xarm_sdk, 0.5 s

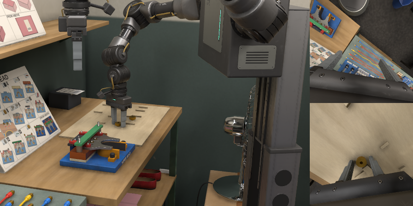R 400 -396 23, 0 0 -100, 60 -80 0, 46. L 571 272 422, 0 0 -100, 0 100 0, 110. Base. Camera 580 1498 665, -17 -95 -28, -99 16 3
right.set_servo_cartesian([399.7, -395.9, 22.9, -179.8, 0.1, 36.5])
right.set_gripper_position(352)
left.set_servo_cartesian([571.4, 272.0, 421.7, -180.0, -0.1, 180.0])
left.set_gripper_position(850)
base.move(0.0, 0.0, 0.0)

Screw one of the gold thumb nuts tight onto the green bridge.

right.set_servo_cartesian([400.0, -395.9, 23.0, -179.8, 0.0, 36.5])
right.set_gripper_position(0)
left.set_servo_cartesian([571.6, 272.0, 421.5, -180.0, -0.1, 180.0])
